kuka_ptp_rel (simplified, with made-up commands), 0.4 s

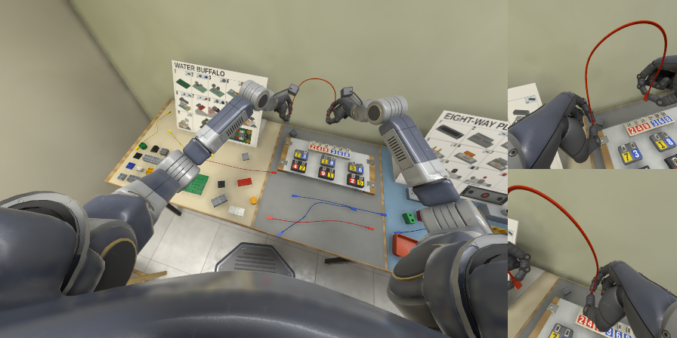R joints 52 57 -71 80 51 -53 40, 637 -231 229, 14 42 -90, 98 -21 6, 0, tips 19 35 106, 20 55 108, 6 45 63, -10 43 56, -22 42 50. L joints 2 52 -45 64 36 -55 39, 636 -85 228, -2 -49 -87, -99 14 -5, 0, tips 18 -35 106, 20 -55 109, 7 -45 63, -10 -42 56, -22 -42 51. Torso joints 649. Base. Camera 101 5 731, 49 5 -87, 9 -100 0

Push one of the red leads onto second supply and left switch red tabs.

R: PTP_REL {A1 -0.15, A2 -5.29, A3 -0.24, A4 -12.47, A5 6.26, A6 11.42, A7 -11.64}
R: GRIP(0.0)
L: PTP_REL {A1 -5.48, A2 2.13, A3 0.10, A4 -10.89, A5 1.15, A6 7.65, A7 -2.18}
